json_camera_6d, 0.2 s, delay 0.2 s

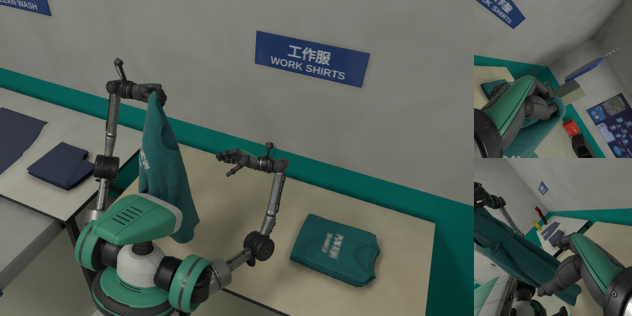R -51 24 1600, -92 37 -14, -35 -62 71, 96, tips 15 -12 123, 21 104 125, 4 107 125, -12 107 122, -28 103 103. L -271 -199 1405, 39 52 -76, -92 24 -31, 0, tips 12 -42 124, 22 -50 126, 2 -50 127, -12 -47 122, -27 -49 109. Base. Camera 2336, 2 -76 -65
{"right": {"position": [-0.051, 0.024, 1.600], "rotation": [-0.177, -0.696, -0.696, -0.351, -0.616, 0.705], "gripper": 0.096, "thumb": [0.015, -0.012, 0.123], "index": [0.021, 0.104, 0.125], "middle": [0.004, 0.107, 0.125], "ring": [-0.012, 0.107, 0.122], "little": [-0.028, 0.103, 0.103]}, "left": {"position": [-0.271, -0.199, 1.405], "rotation": [-0.019, -0.820, -0.573, -0.921, 0.237, -0.309], "gripper": 0.000, "thumb": [0.012, -0.042, 0.124], "index": [0.022, -0.050, 0.126], "middle": [0.002, -0.050, 0.127], "ring": [-0.012, -0.047, 0.122], "little": [-0.027, -0.049, 0.109]}, "base": [0.000, 0.000, 0.000]}

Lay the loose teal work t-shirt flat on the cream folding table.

{"right": {"position": [-0.084, 0.038, 1.590], "rotation": [-0.177, -0.696, -0.696, -0.351, -0.616, 0.705], "gripper": 0.069, "thumb": [0.015, 0.009, 0.124], "index": [0.021, 0.093, 0.125], "middle": [0.004, 0.090, 0.125], "ring": [-0.012, 0.092, 0.122], "little": [-0.028, 0.090, 0.109]}, "left": {"position": [-0.271, -0.199, 1.404], "rotation": [-0.019, -0.819, -0.573, -0.921, 0.238, -0.309], "gripper": 0.001, "thumb": [0.021, -0.083, 0.099], "index": [0.017, -0.024, 0.112], "middle": [0.006, -0.034, 0.118], "ring": [-0.012, -0.048, 0.122], "little": [-0.027, -0.049, 0.109]}, "base": [0.000, 0.000, 0.000]}
